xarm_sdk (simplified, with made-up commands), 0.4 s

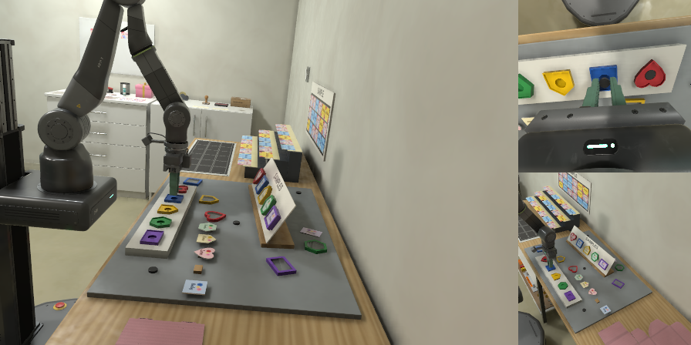R 386 -12 64, 0 0 -100, 1 100 0, 19. Base. Camera 597 -1148 487, 3 96 -29, 99 0 10
arm.set_servo_cartesian([385.8, -12.2, 64.1, 179.8, -0.1, 179.5])
arm.set_gripper_position(144)
base.move(0.0, 0.0, 0.0)

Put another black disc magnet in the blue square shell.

arm.set_servo_cartesian([386.4, -11.6, 61.5, 179.8, -0.1, 179.5])
arm.set_gripper_position(114)
base.move(0.0, -0.2, 0.0)
